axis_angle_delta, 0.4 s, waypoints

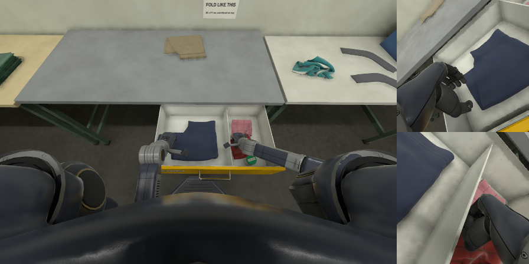R 393 -226 679, -7 0 -100, 100 0 -7, 0, tips 21 44 80, 18 44 122, 6 44 75, -10 40 66, -22 38 60. L 319 125 843, -3 0 -100, -100 7 3, 41, tips 15 -19 124, 21 -75 125, 4 -75 125, -13 -76 122, -27 -78 110. Base. Head 0 64. Camera 93 -1 1476, 44 0 -90, 0 -100 0

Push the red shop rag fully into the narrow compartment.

right position: 1.2 -0.1 0.0; rotation: 0.18 0.96 -0.20 0.3; thumb: 0.1 0.0 0.0; index: 0.0 -0.2 0.0; middle: 0.0 0.0 0.0; ring: 0.0 0.0 0.0; little: 0.0 0.0 0.0
left position: 0.0 0.0 0.0; gripper: 4.2; thumb: 0.0 0.0 0.0; index: 0.0 -0.1 0.0; middle: 0.0 0.0 0.0; ring: 0.0 0.0 0.0; little: 0.0 0.0 0.0
base: 0.1 0.0 0.0
